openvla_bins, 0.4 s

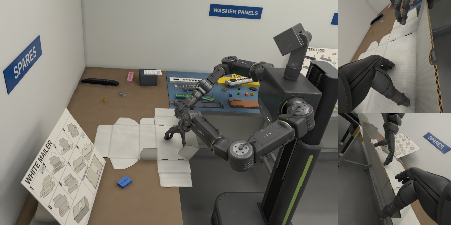R 82 21 1662, -36 87 34, -64 4 -77, 81, tips 13 -11 103, 18 89 104, 4 89 105, -11 90 102, -24 88 86. L 37 142 1514, -4 88 46, 70 36 -62, 81, tips 13 10 103, 18 -89 104, 4 -89 105, -11 -90 102, -23 -87 86. Base. Camera 1709, 8 -86 -51

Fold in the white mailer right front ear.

106 114 121 120 136 130 255 128 128 128 128 128 128 128 128 128 128 128 128 128 128 128 128 128 128 128 128 128 255 128 128 128 128 128 128 128 128 128 128 128 128 128 128 128 128 128 128
